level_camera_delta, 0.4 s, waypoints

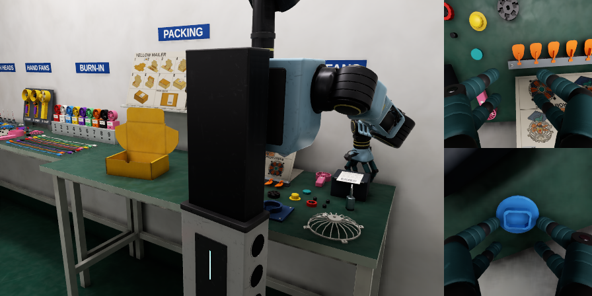R 564 429 1234, 12 99 7, -50 0 86, 43, tips 19 -29 131, 19 30 131, -19 30 131, -19 -30 131. L 239 298 1204, 0 100 0, -81 0 59, 44, tips 19 30 131, 19 -30 132, -19 -30 131, -19 29 131. Base. Camera 455, 0 24 97, 100 0 0

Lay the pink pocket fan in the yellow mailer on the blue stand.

R500505500500500500490t500506500i500495500m500495500r500505500 L500500499500500500499t500500500i500500500m500500500r500500500 B500500500
